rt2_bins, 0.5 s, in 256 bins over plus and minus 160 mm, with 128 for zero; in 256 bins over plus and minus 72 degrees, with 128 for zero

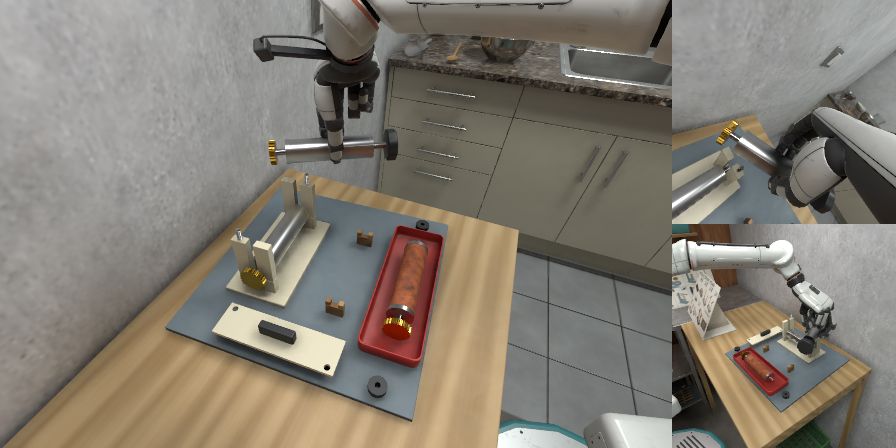R 614 -462 204, -4 0 -100, 19 -98 0, 37, tips 22 35 177, 34 93 178, 9 93 179, -15 60 80, -31 59 72. Base. Camera 551 127 532, 7 -74 -67, -99 -10 0

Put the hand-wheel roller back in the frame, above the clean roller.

0 167 178 129 128 127 193 214 128 128 128 128 128 128 128 128 128 128 128 128 128 128 128 128 128 128
